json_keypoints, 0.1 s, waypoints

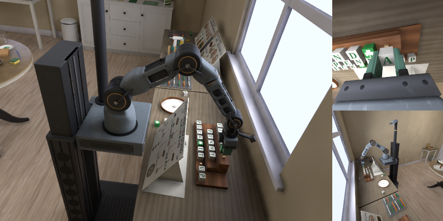R 563 3 148, 8 0 -100, 2 -100 0, 27. Base. Camera 257 -831 959, 0 80 -60, 99 7 10
{"arm": {"points": [553.3, 3.4, 267.8, 562.9, 26.9, 148.1, 563.9, -20.5, 148.3]}, "base": [0.0, 0.0, 0.000]}

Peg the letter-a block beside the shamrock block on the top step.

{"arm": {"points": [551.3, 4.4, 267.7, 560.8, 24.1, 148.1, 561.6, -15.3, 148.2]}, "base": [0.1, 0.0, 0.000]}
